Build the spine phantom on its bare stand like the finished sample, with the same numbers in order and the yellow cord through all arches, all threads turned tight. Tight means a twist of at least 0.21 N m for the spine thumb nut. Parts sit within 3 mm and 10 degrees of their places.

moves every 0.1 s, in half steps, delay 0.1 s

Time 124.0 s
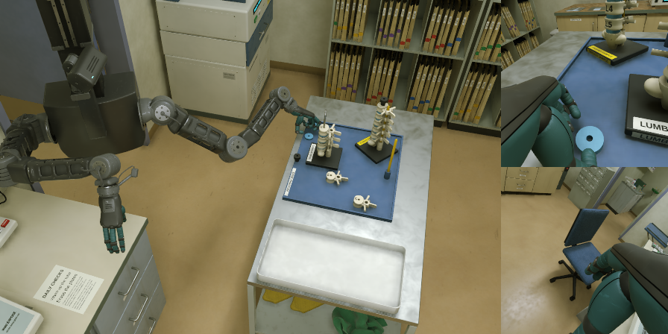C546 R388819483503600498509497400096t515488623i521606624m504606625r487607622e296788527 L553895674514589456404501470029t516483607i516423607m506456574r490460566e468865620

L502518496
hold
hold
hold
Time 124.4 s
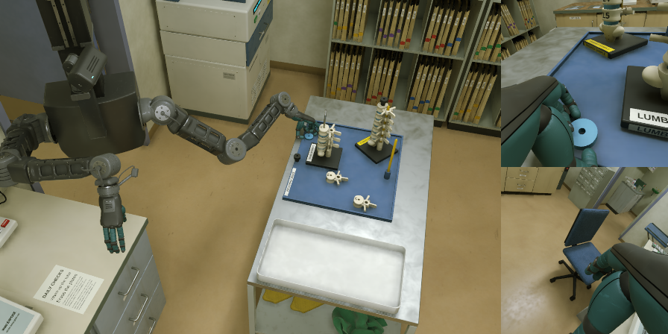C546 R388819483503600498509497400096t515488623i521606624m504606625r487607622e296788527 L553898673514589456405501470029t517483607i516423607m506456574r490460566e467866620

Lt500495500i500505500
L500502498
Li500505500
Lt500496500i501505500
Li501505500
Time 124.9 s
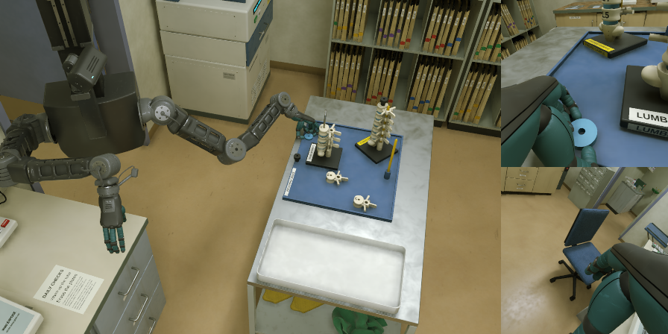C546 R388819483503600498509497400096t515488623i521606624m504606625r487607622e296788527 L553898673514589456405501470024t517481607i517428607m506456574r490460566e467866620

Lt499498500i500502500
Lt499499499i500502499r500500499
Lt499495499i500504498m500500497r500500497
Lt500493498i501507497
